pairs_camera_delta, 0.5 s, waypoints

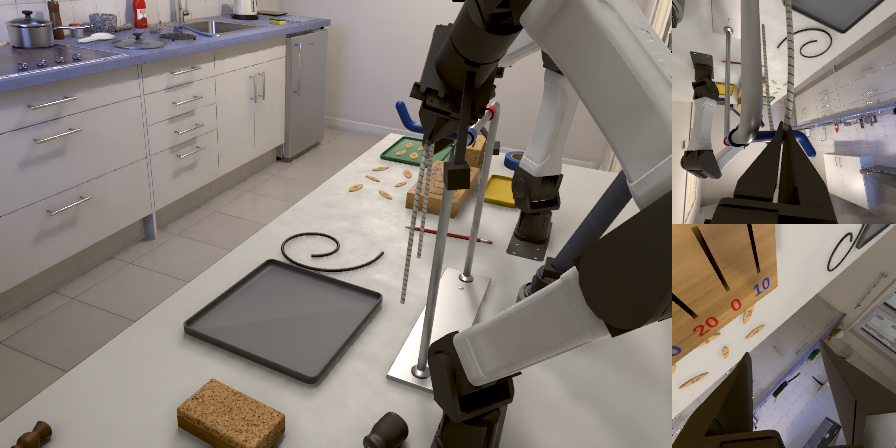R 202 -164 1242, -83 56 1, -14 -20 -97, 75. L 111 -103 665, -10 24 97, -95 -30 -2, 4. Camera 506, 5 -90 -44

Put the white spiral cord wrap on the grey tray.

L: position x=-2 y=-33 z=-13 rotation rx=+0.3 ry=-0.1 rz=+0.2 grip=-4
